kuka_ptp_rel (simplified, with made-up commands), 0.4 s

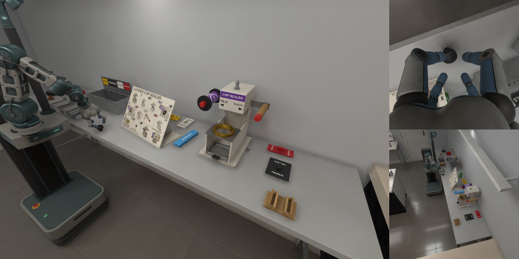R joints 9 -54 7 136 -28 27 -60, 330 282 75, -21 38 -90, -45 78 43, 57, tips 0 -38 158, 37 0 158, 0 38 157, -38 0 158. Torso joints 593. Base. Camera 1414 -274 647, -43 74 -52, 86 51 2

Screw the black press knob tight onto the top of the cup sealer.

PTP_REL {A1 -0.44, A2 0.44, A3 6.63, A4 0.81, A5 1.11, A6 -6.12, A7 -3.28}
GRIP(43.5)
SET_thumb({thumb_x 0.0, thumb_y 6.9, thumb_z 0.3})
SET_index({index_x -5.2, index_y 0.0, index_z -0.2})
SET_middle({middle_x 0.0, middle_y -6.1, middle_z 0.2})
SET_ring({ring_x 6.1, ring_y 0.0, ring_z 0.2})
